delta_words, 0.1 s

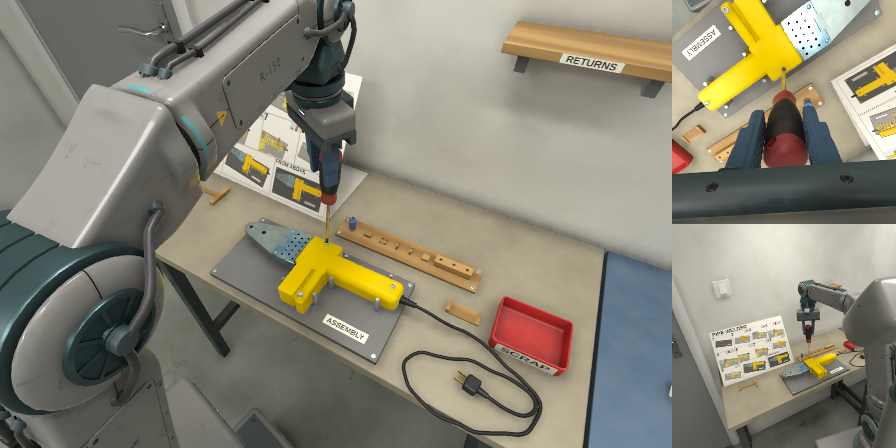R -29 349 426, 1 100 1, -51 0 86, 32. Camera 567, -2 74 67, 100 3 0

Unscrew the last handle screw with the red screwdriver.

R left 2 down 3 away 1 ccw 32 close 9
